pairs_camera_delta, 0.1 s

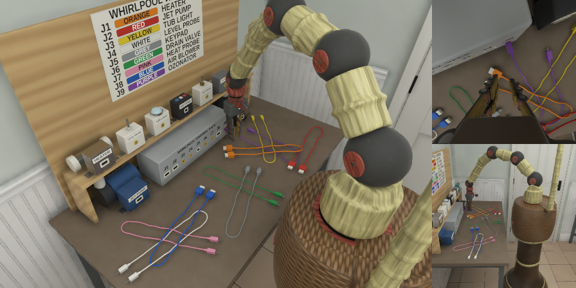R 83 -44 1384, 1 76 64, 84 -35 40, 27. Base. Camera 1777, -1 -77 -64

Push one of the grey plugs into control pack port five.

position x=+14 y=+30 z=-36 rotation rx=-0.4 ry=+13.6 rz=+11.9
